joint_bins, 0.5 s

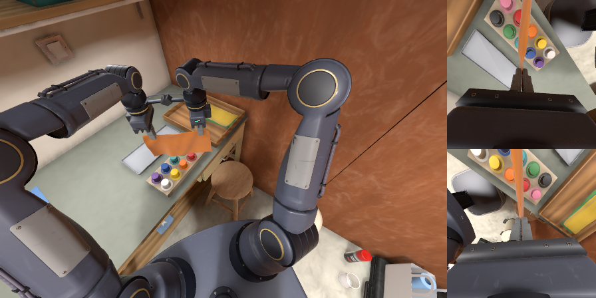R joints -6 31 25 84 -31 79 -39, 478 -90 215, 1 0 -100, 98 -22 1, 2. L joints -19 36 6 74 -22 79 -73, 517 83 215, 0 0 -100, -98 22 0, 2. Torso joints 468. Base. Camera 42 -24 674, 57 -21 -80, -34 -94 0

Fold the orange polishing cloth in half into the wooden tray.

128 128 128 128 128 128 128 2 128 127 128 129 128 128 128 1 128 145 124 75
